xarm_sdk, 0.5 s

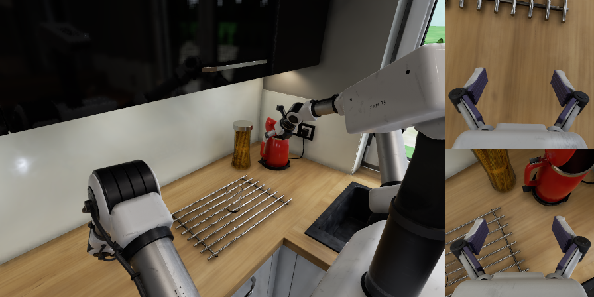R 644 -630 1142, 58 -28 -77, -46 -89 -3, 96. L 608 49 970, 3 -64 -77, -100 -4 0, 96. Camera 63 329 1632, 62 -65 -44, -72 -69 1
right.set_servo_cartesian([644.5, -629.7, 1142.0, -178.1, -39.8, -28.4])
right.set_gripper_position(850)
left.set_servo_cartesian([608.2, 48.7, 970.2, 179.9, -40.0, -87.5])
left.set_gripper_position(850)

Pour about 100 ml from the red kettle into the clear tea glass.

right.set_servo_cartesian([691.2, -670.7, 1136.0, -177.7, -46.8, -23.7])
right.set_gripper_position(349)
left.set_servo_cartesian([608.1, 48.8, 970.3, 179.9, -40.0, -87.5])
